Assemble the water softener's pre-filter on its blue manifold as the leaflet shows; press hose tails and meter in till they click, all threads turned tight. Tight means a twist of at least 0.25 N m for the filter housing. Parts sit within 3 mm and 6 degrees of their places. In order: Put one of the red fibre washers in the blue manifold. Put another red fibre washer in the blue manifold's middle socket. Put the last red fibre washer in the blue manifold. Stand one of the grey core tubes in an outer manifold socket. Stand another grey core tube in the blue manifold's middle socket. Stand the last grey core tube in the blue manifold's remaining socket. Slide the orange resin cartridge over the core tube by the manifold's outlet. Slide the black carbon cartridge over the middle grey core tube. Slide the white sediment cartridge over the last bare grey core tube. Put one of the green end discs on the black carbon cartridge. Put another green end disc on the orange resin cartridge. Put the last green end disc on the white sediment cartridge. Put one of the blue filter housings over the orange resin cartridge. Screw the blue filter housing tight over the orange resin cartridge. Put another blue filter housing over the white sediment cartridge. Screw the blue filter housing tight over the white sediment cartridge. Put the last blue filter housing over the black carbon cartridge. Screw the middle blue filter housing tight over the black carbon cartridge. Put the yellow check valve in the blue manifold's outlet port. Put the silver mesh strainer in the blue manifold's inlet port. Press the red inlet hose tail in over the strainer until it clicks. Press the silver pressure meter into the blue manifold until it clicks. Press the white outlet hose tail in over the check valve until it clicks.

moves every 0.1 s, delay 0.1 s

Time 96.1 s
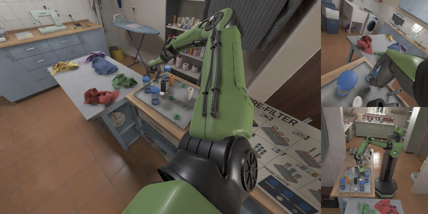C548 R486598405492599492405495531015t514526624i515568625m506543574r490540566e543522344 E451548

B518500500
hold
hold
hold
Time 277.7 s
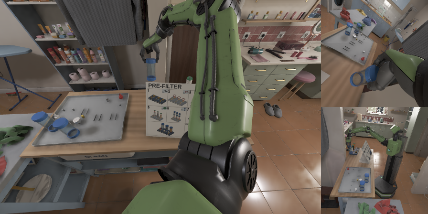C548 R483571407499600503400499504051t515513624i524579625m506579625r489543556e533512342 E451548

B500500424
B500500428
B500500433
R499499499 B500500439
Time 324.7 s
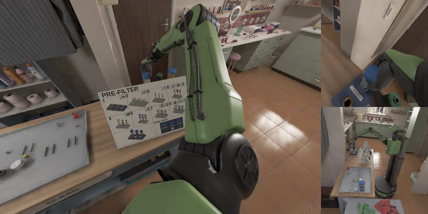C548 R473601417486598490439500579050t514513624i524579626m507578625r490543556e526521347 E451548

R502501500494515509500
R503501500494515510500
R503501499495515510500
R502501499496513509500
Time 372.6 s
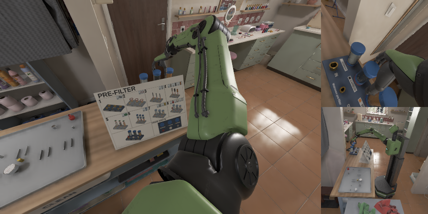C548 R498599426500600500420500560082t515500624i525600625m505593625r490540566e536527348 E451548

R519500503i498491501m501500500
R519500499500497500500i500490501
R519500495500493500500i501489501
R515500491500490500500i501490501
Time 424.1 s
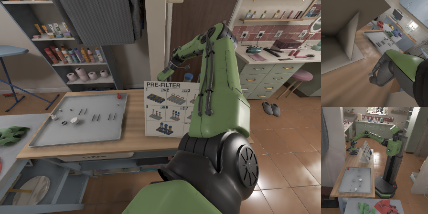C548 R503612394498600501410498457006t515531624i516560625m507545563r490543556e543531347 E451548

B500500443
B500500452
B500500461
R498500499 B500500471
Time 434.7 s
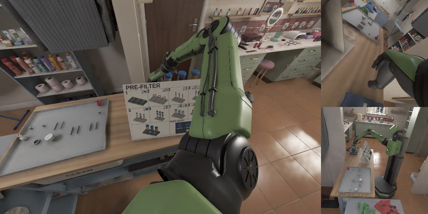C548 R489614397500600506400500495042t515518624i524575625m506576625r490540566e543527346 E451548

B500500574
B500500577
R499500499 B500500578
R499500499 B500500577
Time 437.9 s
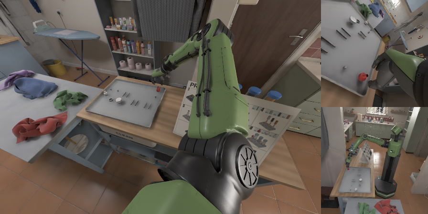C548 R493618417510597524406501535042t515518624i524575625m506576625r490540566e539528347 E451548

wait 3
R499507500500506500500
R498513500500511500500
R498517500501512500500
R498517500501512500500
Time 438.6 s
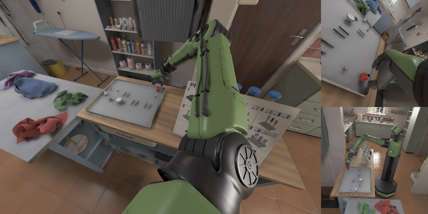C548 R493622417512597523410500544042t515518624i524575625m506576625r490540566e537529348 E451548

R499518500500512500500
R500518500500512500500
R499517500500511500500
R499515500500509500500
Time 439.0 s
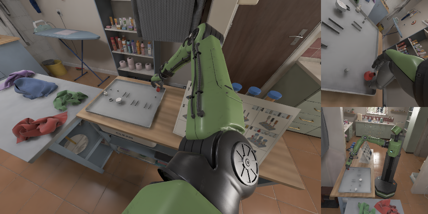C548 R493629417515597521419500559042t515518624i524575625m506576625r490540566e531532350 E451548

R499509500500505500500
R500503500
hold
hold
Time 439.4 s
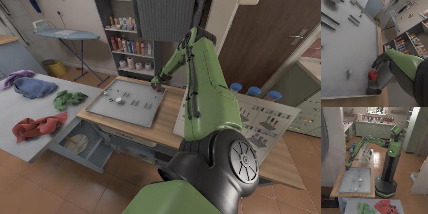C548 R492633417517597519423500564042t515518624i524575625m506576625r490540566e529533350 E451548

Rt500504500i500496500m500496500
Rt500512500i500488500m500489500
Ri500488500m500489500
Rt500511500i500488500m500488500
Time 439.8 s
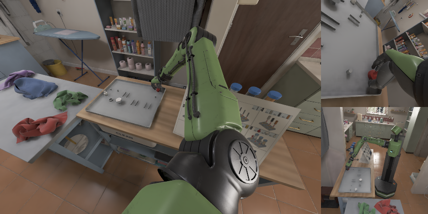C548 R493632417517597520423500564028t515525624i524568626m506569625r490540566e529533350 E451548

Rt500502499i500499499m500500499
Rt501510497i499497498m500498498r500500498
Rt502518494i498494497m500495497r500500497
Rt502519494i498491497m500493497r500500497
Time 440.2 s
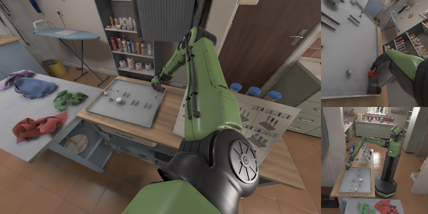C548 R492632417517597520423500564024t515527624i524566625m506566625r490540566e529532350 E451548

Rt502518494i499489497m500491497r500500497
Rr500500497
Rr500500497
Rt502518495m499491497r500500497
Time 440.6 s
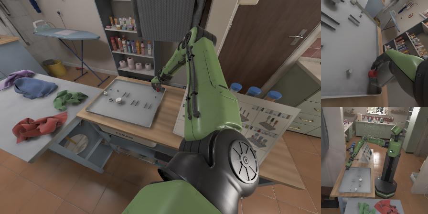C548 R493632417517597520423500564022t515529624i524566625m507566625r490540561e529533350 E451548

hold
R500498499500499500500r500501497
R500490499500494500500
R500481498499489500500
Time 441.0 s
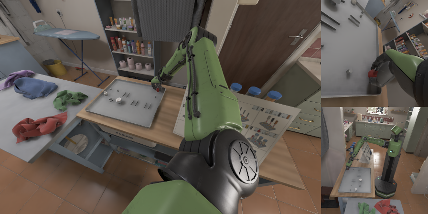C548 R493632417516597520422500563022t515528624i524565625m506566625r490541557e529532350 E451548

R500479495497486500500r500501499
R501481492495485501500
R501485489494484501500
R501487486494484501500
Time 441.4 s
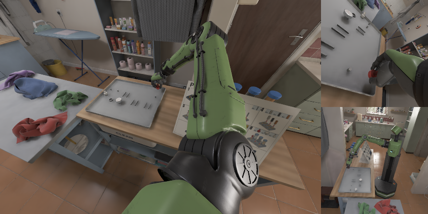C548 R493624415512598518411502546022t515528624i524565625m506566625r490542556e536530348 E451548

R500489484495484501500
R501489484495484501500
R502489484495484502500
R502490484495484502500
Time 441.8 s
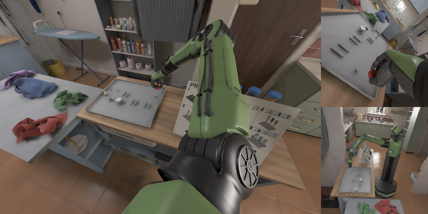C548 R493619407505599512402503520022t515528624i524565625m506566625r490542556e542529347 E451548

R502490483495484502500
R503490483496483502500
R503489484496483502500
R503490483496484502500
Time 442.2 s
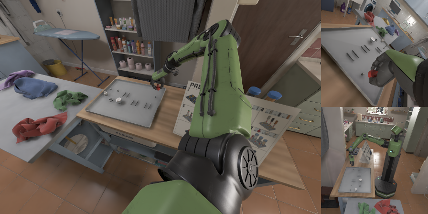C548 R494615400500600507400500495022t515528624i524565625m506566625r490542556e544528346 E451548

R503491484496485502500
R503492487497487502500
R502495492498492501500
hold
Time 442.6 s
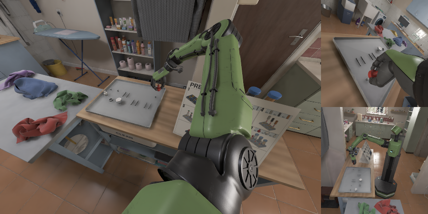C548 R495612395497600503402497478022t515528624i524565625m506566625r490542556e545528346 E451548

hold
hold
B500500497
B500500488
R500499500 B500500475
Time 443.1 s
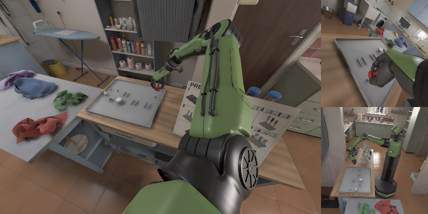C548 R495612395497600502403497477022t515528624i524565625m506566625r490542556e546528346 E451548

R501499500 B500500461
R502500500 B500500449
R502500500 B500500439
B500500432
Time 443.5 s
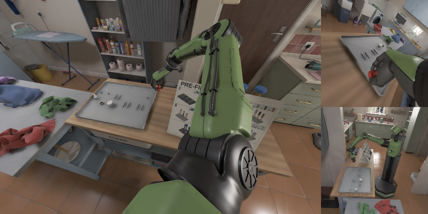C548 R495612395497600502403497477022t515528624i524565625m506566625r490542556e548528345 E451548

B500500426
B500500423
B500500422
B500500424
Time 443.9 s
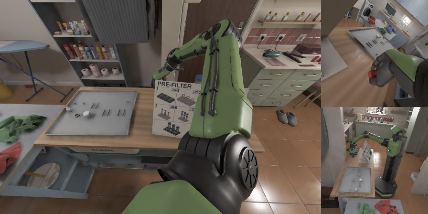C548 R495612395497600502403497477022t515528624i524565625m506566625r490542556e545528346 E451548

R500500500 B500500428
B500500434
B500500443
B500500453
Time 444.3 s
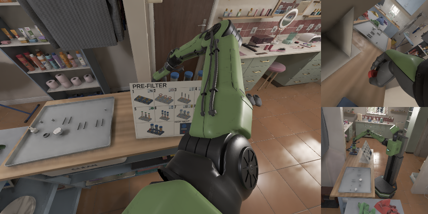C548 R495612395496600502403497477022t515528624i524565625m506566625r490542556e545528346 E451548

R498499499 B500500466
Rt503519494i497489497r500501500 B500500479
hold
R498500500
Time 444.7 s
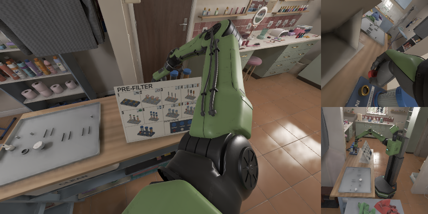C548 R495611395496600502403497477022t515528624i524565625m506566625r490543556e545528346 E451548

hold
hold
hold
R501500500501499500500
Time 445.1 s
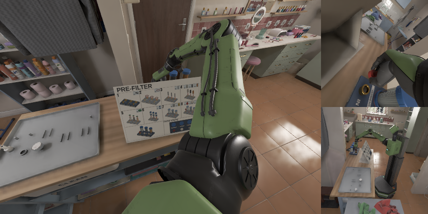C548 R495611395497600502403497477022t515528624i523565625m506566625r490543556e545528346 E451548

R504501501503495501500
R508502503505490501500
R511502504507487502500
R512502504508486502500
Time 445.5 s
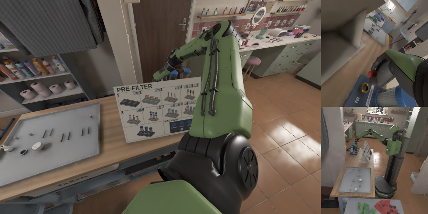C548 R496612395495600506405497470022t515528624i523565625m506566625r490543556e545529346 E451548

R511503504509486503500
R510504505509488503500
R507508504508492502500
R505510502506496501500t501519494i499489497
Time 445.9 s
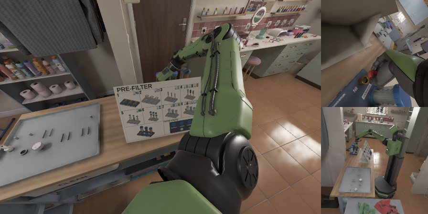C548 R501614398488598518413499451022t515528624i523565625m506566625r490543556e547531346 E451548

R502508501503499501500
hold
R500500500501500500500
hold
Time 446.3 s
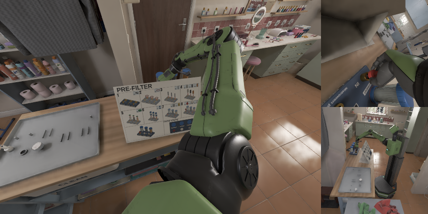C548 R502616399487597522414500449022t515528624i523565625m506566625r490543556e548532346 E451548

hold
hold
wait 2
R500501499499504501500
R500503500498508502500
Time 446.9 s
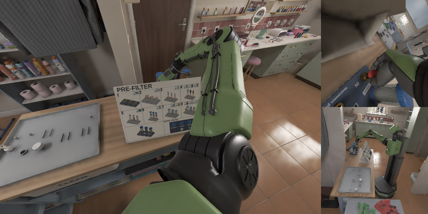C548 R502616399487597522413499450022t515528624i523565625m506566625r490543556e549533346 E451548

R501504500497509502500
R501503500497508501500
R500504500498506501500
R499505500500505500500
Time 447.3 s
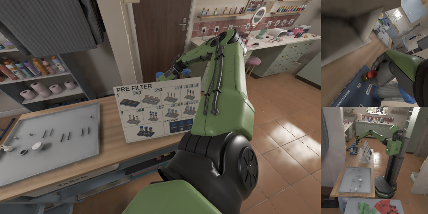C548 R502618399487597520408496461022t515528624i523565625m506566625r490543556e552534345 E451548

R499506500500504500500
R500506500500503500500
R500504500500502500500
hold
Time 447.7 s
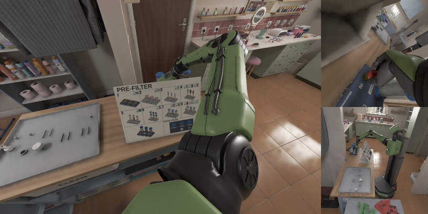C548 R502620399488597521406496465022t514529624i523565625m506566625r490543556e552535345 E451548

hold
R499504499500503500500t504528490i498484495m500487495
R499508499500505500500t505535485i497480493m500483493
R500511499500507500500t505536484
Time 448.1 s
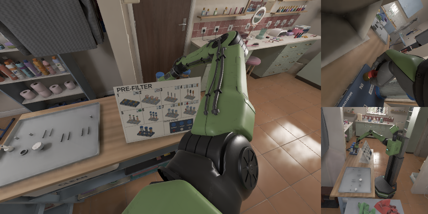C548 R502621399489597521405496469021t514529624i523564625m506565625r490543556e553535346 E451548

R500514499500507500500t506537483i497480492m499482492
R501514500i498481493
R501513500499502500500
hold
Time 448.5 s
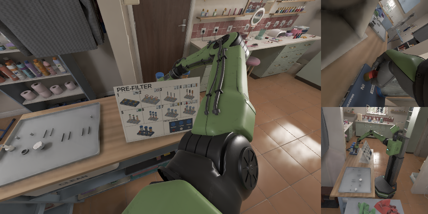C548 R501622400490597523403496475021t512529623i524563625m505565624r490543556e553536347 E451548

hold
R502508501499497500500t507535486i497484494m500484494
R502503501499493500500t506527491i498488496m501488496
R501499501499492500500t505522493i498490497m501490497
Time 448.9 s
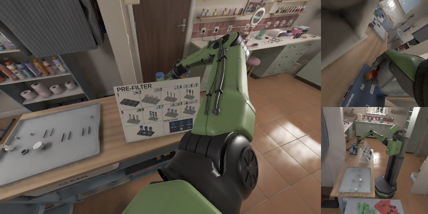C548 R502621400489597522404496471021t513528624i524563625m505565624r490543556e553535346 E451548

R501496500499493500500t503518495i498492498m500492498
R501496499t501516496i498492498m500493498
R501496500500498500500t501513497i499493498m500494498
Rt500512497
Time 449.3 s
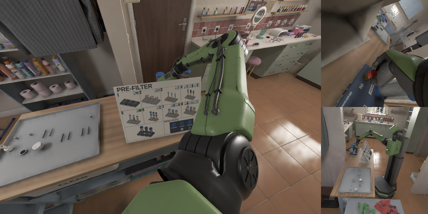C548 R502620399488597520406496465022t515528624i524565626m506566625r490543556e553535345 E451548

Rt500510497
Ri499493498m500494497
Rt499509498
hold
Rt499508498i498494498m500494498
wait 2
Rt499504499i500497499m500497499
R499497499t501500500i501500500m500499500
Rt500498500i500501500m500501500
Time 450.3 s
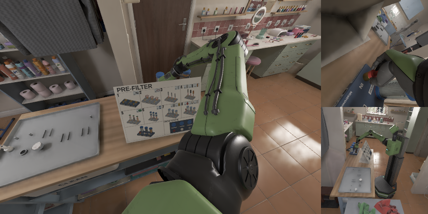C548 R503620399488597520407496465024t515528624i524566626m506567626r490543556e553535345 E451548

Rt500497500i500503500m500503499
Rt500496500i500504500m500504499
R500500500t500493500i500508500m500507500r500499502
Rm500505500r500499505
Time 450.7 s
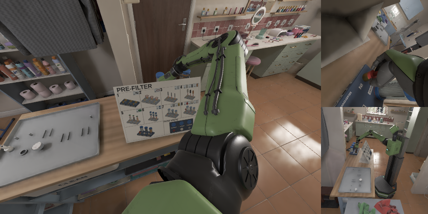C548 R502620399488597520407496465030t515525624i524569626m506570625r490543556e552535345 E451548

Rr500499505
Rr500499506
Rr500499505
Ri499500500r500499504
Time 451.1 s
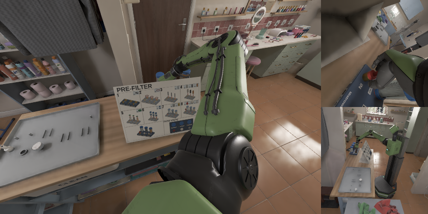C548 R502620399488597520407496465041t515519624i524575626m506575625r490542562e552535345 E451548

hold
hold
R500489500500493500500
R500478500500488500500t500496500i500504500m500504500
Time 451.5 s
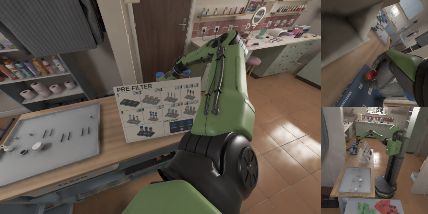C548 R502618399487597520408496461041t515519624i523575626m506575625r490541566e552534345 E451548

R499473501499488499500t500494500i500505500m500506500
R497474500497492498500
R493481500495500496500m500502500
R489488500493507494500
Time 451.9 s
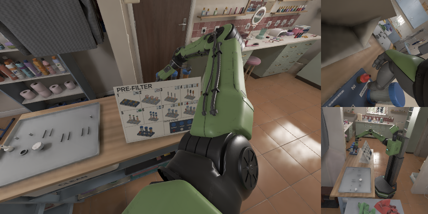C548 R501608399488598515412497452052t515513624i523580626m506580625r490541566e547530346 E451548

R487493499492511493500
R485495499493513493500
R485497500494513493500
R487498500495511494500
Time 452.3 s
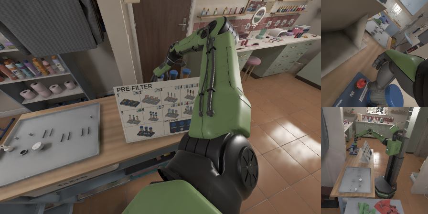C548 R496606398499600506406501466052t515513624i523580626m506580625r490541566e542527346 E451548

R492499500
R497499500499502500500
hold
hold
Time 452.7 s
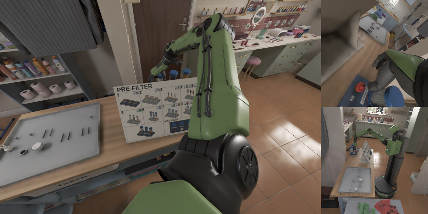C548 R494605398503600503404504474052t515513624i523580626m506580625r490541566e538525347 E451548

R500500500
R500500500500500500500 B500500504
B500500512
B500500523
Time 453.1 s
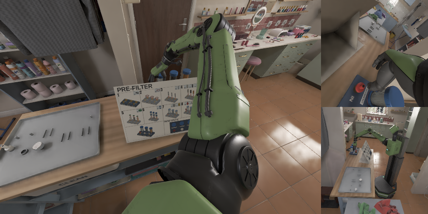C548 R494605398503600503404504474052t515513624i523580626m506580625r490541566e539525346 E451548

R498500499 B500500533
B500500541
B500500549
R499499500 B500500556
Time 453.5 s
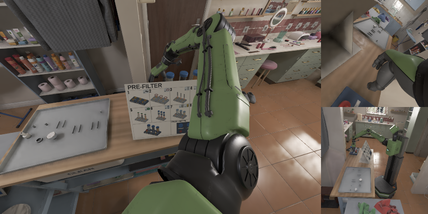C548 R494605398503600503404504474052t515513624i523580626m506580625r490541566e541525346 E451548

B500500563
B500500569
R499500499 B500500574
R499500499 B500500578
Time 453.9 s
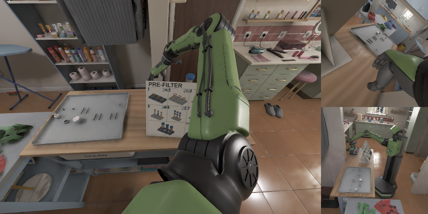C548 R493605398503600503404504474052t515513624i523580626m506580625r490541566e538525346 E451548

B500500581
B500500583
B500500584
B500500584
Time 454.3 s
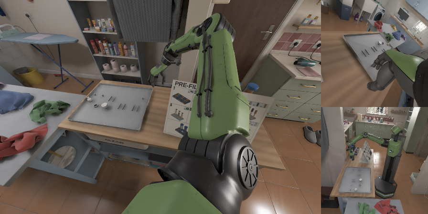C548 R493605398503600503404504474052t515513624i523580626m506580625r490541566e542525345 E451548

B500500583
B500500580
B500500577
B500500572
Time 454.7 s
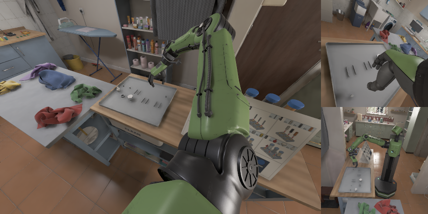C548 R493605398503600503404504474052t515513624i523580626m506580625r490541566e542525346 E451548

B500500567
B500500561
B500500554
B500500546
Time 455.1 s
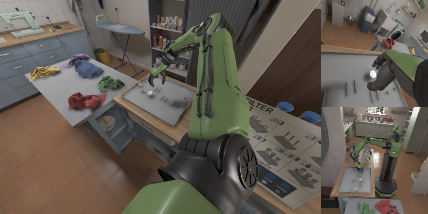C548 R493605398503600503404504474052t515513624i523580626m506580625r490541566e541525346 E451548

B500500537
R501500500 B500500528
B500500519
B500500510
